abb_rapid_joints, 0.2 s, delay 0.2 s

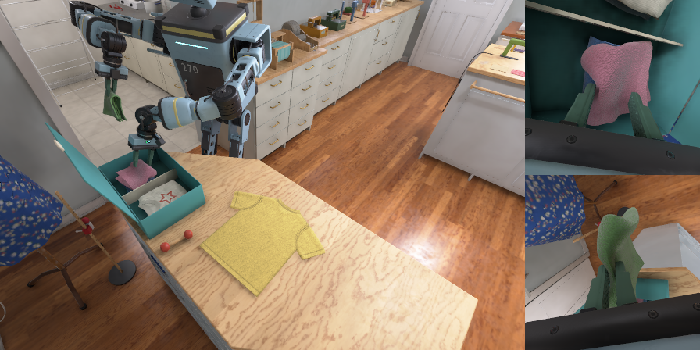R joints 132 53 -111 132 81 -84 9, 406 -246 278, 39 -15 -91, -85 32 -42, 10. L joints 90 15 -95 83 60 -66 -35, 559 10 99, 40 -14 -91, 85 -32 42, 45. Torso joints 502. Base. Camera 1063 804 818, -64 -31 -70, -44 90 0
T_ROB_R: MoveAbsJ [131.8,52.7,-111.5,132.1,81.0,-84.1,9.0], vmax, fine, tool0;
T_ROB_R: g_MoveTo 10.0;
T_ROB_L: MoveAbsJ [90.3,15.2,-94.6,83.1,59.6,-66.2,-35.5], vmax, fine, tool0;
T_ROB_L: g_MoveTo 45.5;
Set_torso [502.1];
Set_base [0.0,0.0,0.0];

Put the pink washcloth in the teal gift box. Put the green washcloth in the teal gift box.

T_ROB_R: MoveAbsJ [131.8,52.6,-111.5,132.1,81.1,-84.1,8.9], vmax, fine, tool0;
T_ROB_R: g_MoveTo 7.4;
T_ROB_L: MoveAbsJ [93.2,17.6,-92.6,88.9,61.6,-70.4,-34.1], vmax, fine, tool0;
Set_base [-0.1,0.1,0.0];
